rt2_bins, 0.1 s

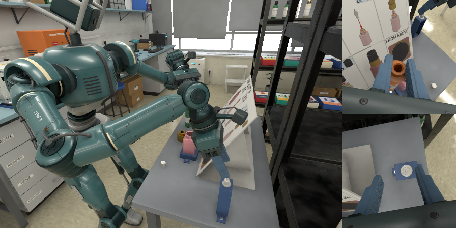R 635 -164 157, 43 4 -90, 12 -99 1, 50. L 482 87 234, 61 -56 -55, -68 -73 -1, 21. Base. Camera 654 -551 499, -35 81 -46, 92 39 -3

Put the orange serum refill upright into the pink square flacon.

0 128 128 128 128 128 128 139 128 116 128 128 128 128 254 128 128 128
